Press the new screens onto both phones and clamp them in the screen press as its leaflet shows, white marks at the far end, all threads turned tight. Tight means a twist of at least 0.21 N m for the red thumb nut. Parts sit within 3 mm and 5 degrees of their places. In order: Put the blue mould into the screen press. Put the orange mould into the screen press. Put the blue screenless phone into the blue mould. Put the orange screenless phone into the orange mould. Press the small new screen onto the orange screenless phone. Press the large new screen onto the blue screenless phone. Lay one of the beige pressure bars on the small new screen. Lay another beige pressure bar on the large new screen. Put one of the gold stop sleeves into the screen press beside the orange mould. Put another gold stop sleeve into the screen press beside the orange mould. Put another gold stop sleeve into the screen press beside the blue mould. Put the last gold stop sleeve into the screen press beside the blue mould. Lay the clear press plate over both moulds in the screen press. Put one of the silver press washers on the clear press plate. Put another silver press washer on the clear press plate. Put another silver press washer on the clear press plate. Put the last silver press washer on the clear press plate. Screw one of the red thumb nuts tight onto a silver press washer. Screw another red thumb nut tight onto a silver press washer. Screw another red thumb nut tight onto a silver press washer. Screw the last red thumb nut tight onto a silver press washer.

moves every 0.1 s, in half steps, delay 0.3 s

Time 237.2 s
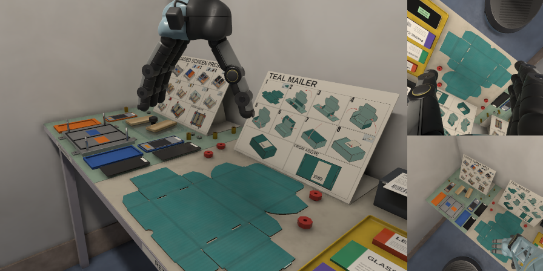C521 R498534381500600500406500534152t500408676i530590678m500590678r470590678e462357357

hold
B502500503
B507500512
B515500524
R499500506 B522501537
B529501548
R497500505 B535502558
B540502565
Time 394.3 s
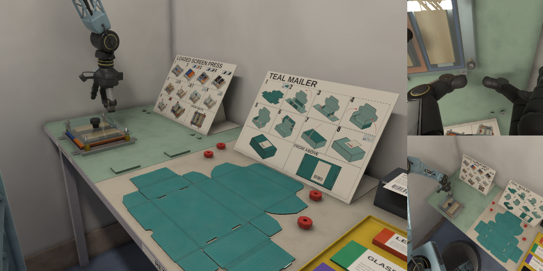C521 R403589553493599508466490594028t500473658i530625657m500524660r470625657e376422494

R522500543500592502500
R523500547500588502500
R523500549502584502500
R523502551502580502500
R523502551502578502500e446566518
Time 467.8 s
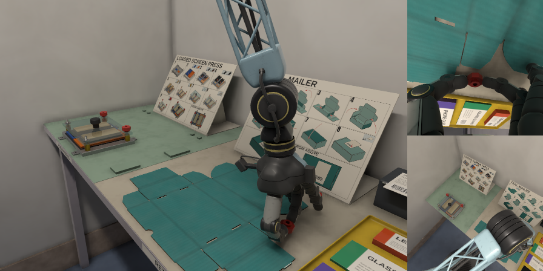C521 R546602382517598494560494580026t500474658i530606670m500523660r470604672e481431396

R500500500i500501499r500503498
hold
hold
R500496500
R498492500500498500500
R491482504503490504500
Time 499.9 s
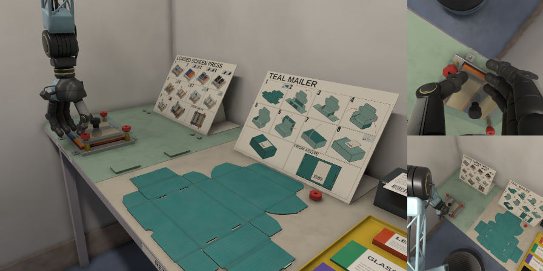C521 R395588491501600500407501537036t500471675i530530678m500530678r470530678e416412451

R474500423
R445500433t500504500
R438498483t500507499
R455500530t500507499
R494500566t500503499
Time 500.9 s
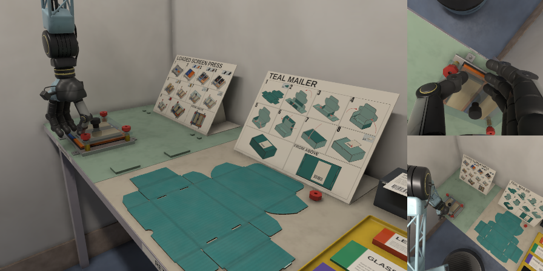C521 R395589491501600500407501537035t500472675i530530678m500530678r470530678e415412451

R474500423
R443500431
R438500483t500506499
R457500530t500507499
R494500566t500504499
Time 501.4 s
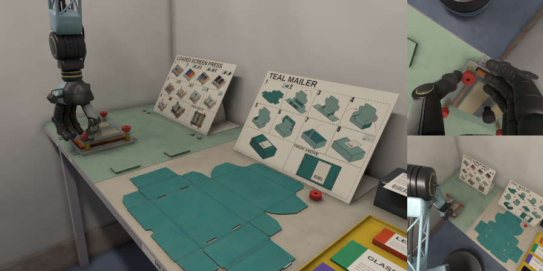C521 R394589478500600500407500536044t500463677i530530678m500530678r470530678e411408450

R524498579
R554500562t500497501
R560502520t500494502
R541500468t500495501
R509500435t500496501
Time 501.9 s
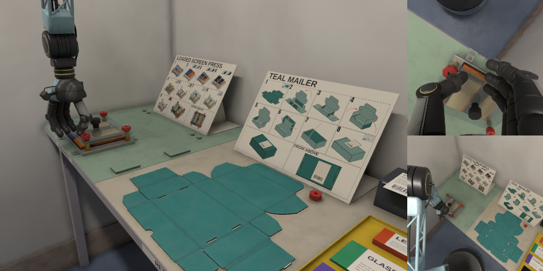C521 R395589491501600500407501537036t500471675i530530678m500530678r470530678e415413451

R474502423t500497501
R445500433t500502500
R438498481t500506499
R454500528t500507499e484508513
R493502564t500504499
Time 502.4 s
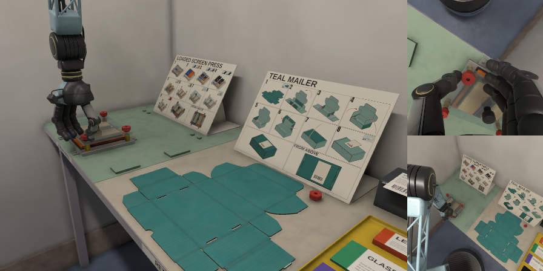C521 R397589479500600500407500537046t500461677i530530678m500530678r470530678e410408450

R527500581
R554500563
R561502522t500493501
R543500466t500496501
R512500433t500496501
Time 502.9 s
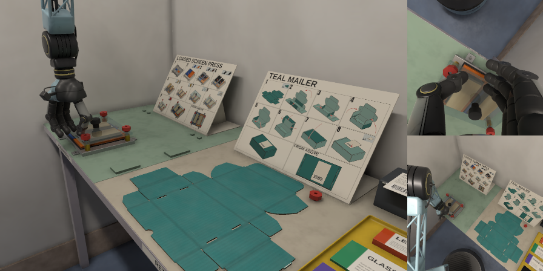C521 R395589491501600500407501537036t500471675i530530678m500530678r470530678e416413451

R476500423t500498501
R444502435
R436498485t500506499
R451500531t500507499
R490500567t500503499
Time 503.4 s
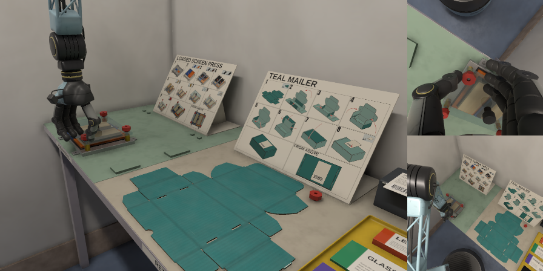C521 R397589478500600500407500537045t500462677i530530678m500530678r470530678e411408450

R524500579
R553502560
R566502517t500495501e569516479
R554502462t500496501e540494477
R538502430
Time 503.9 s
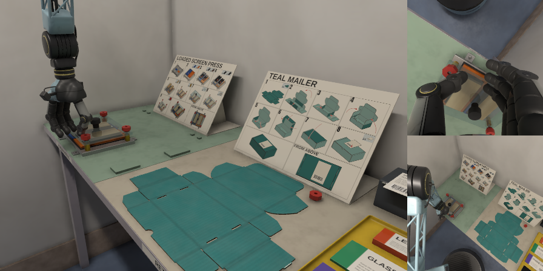C521 R395589491501600500407501537037t500470675i530530678m500530678r470530678e415413451

R518502444
hold
Rt500501500
R500500500
Rr500499500
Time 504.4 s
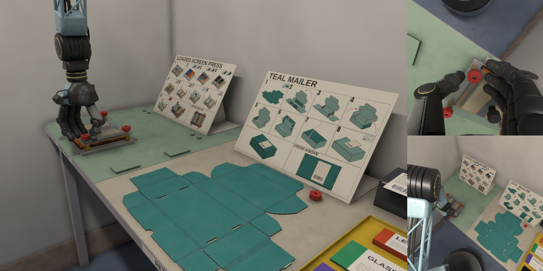C521 R404589482500600500407500537040t500467676i530530678m500530678r470530678e419410448

Rt500504500i500496500m500497500r500496500
R500500498t500507500i500493500m500493500r500492500
Rt500510500i500490500m500490500r500490500
Rt500511500i500489500m500489500r500489500
Rt500508500i500490500m500489500r500495500
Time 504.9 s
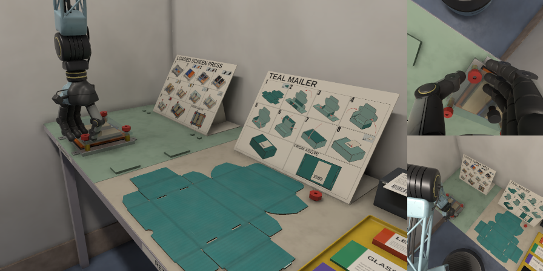C521 R404589482500600500407500537035t500470676i530527678m500528678r470527678e419410448

Rt500499500i500495500m500501500r500494500
Rt500503499i500501500m500497499r500499500
R498502500500502500500t500516494i500496498m500491497r500493498
Rt500527488i500490495m500485495r500489495
R498500500500502500500t500534484i500485494m500481493r500485493
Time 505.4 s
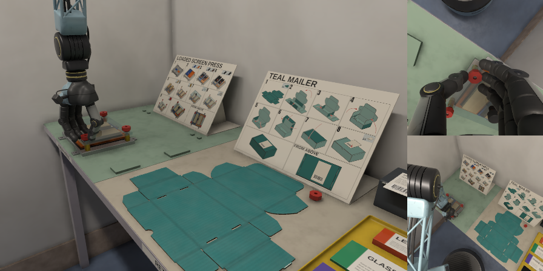C521 R404589481500600500407500537027t500474677i530516678m500524679r470517678e419410448

Rt500531485i500489496m500480493
Rm500478492r500494498
R492498501500502500500t500528486m500476492r500499500
hold
R492498503500518500500
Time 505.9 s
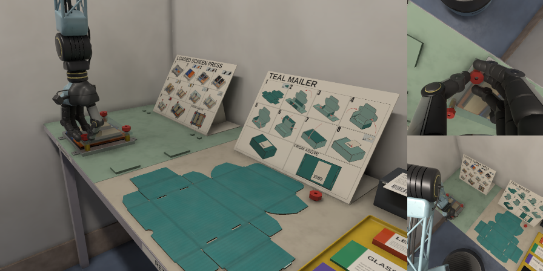C521 R404589481500600500408500538023t500479675i530503672m500525679r470502672e420410448

R492498503500544500500t500527487i500501500
R492498503500566500500
R491498504500578500500
R493498505500582500500
R493498507500582498500
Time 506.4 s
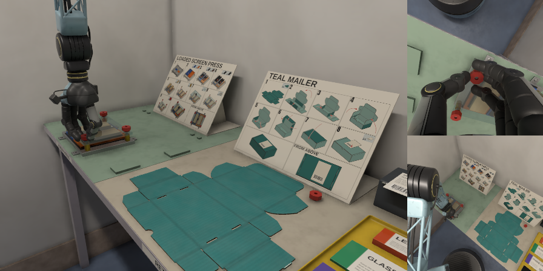C521 R404589481500600500425500566023t500479675i530503672m500525679r470502672e416410449

R493498507500582498500
R496498509500582500500
R496498509500584500500
R497498509500584500500
R498498511500582500500
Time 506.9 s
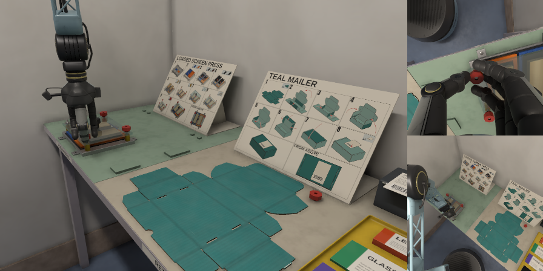C521 R404589481500600500487500599023t500479675i530503672m500525679r470502672e407408451

R500498510500582500500
R502498510500582500500
R502498510500584500500
R504498509500584500500
R503498508500584500500
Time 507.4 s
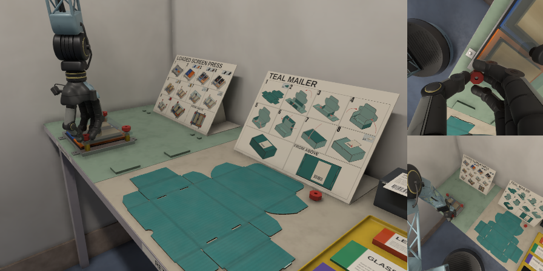C521 R403589481500600500555500584023t500479675i530503672m500525679r470502672e400408453

R505498507500584500500
R507498507500584500500
R507498505500572500500
R507498505500554500500
R507498505500532500500
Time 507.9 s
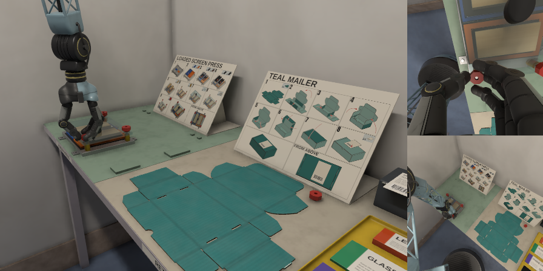C521 R403589481500600500594500534023t500479675i530503672m500526679r470502672e395408454

hold
Rm500474490
hold
hold
Rt500519492m500482494
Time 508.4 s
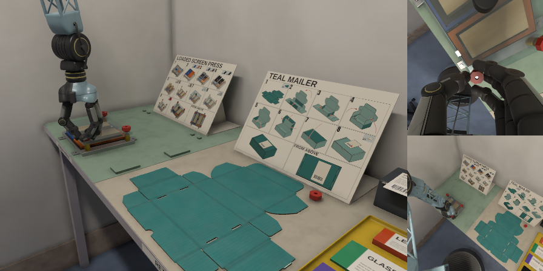C521 R403589482500600500599500511024t500479675i530503672m500526679r470502672e392408455

Rt500506498m500494499
Rt500499500m500500501
Ri500501500m500501500r500501500
Rt500500499i500502500r500502500
Rt500501499m500502499r500502500
R503492504t500500499i500504501m500504500r500504501
R505480503t500496499i500513503m500506499r500513503
R508460501500502500500t500491499i500521504m500507499r500522504e506468477
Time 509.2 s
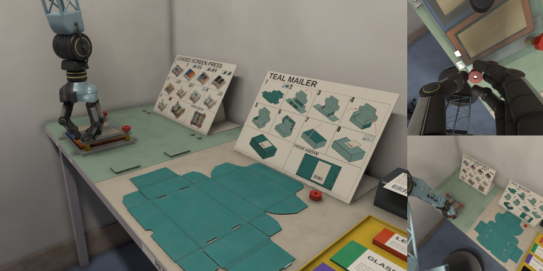C521 R404589482500600500600500510030t500474676i530505672m500527679r470503672e393408455

R515450495500504500500t500489499i500521504r500522504e510458468
R544458482500512500500t500494500i500515503m500502499r500516503e529464468
R576474470500518500500t500499501i500509502m500499500r500509502e552478470
R614490457500524500500m500498500e582490469
R639498447500528502500m500497500e601498464
